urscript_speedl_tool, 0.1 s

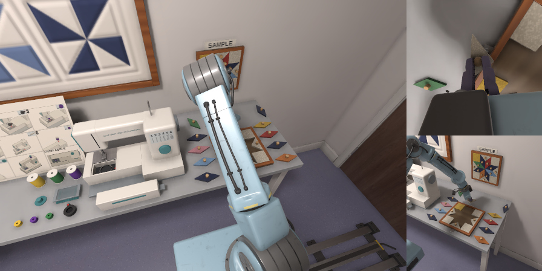R 112 648 686, 24 91 33, 80 1 -60, 12. Camera 717, 0 74 67, 100 0 0

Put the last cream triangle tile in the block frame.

speedl(in_tool([-0.031, 0.133, 0.008, -0.41, 0.00, 0.86]), a=5)
rq_move(220)
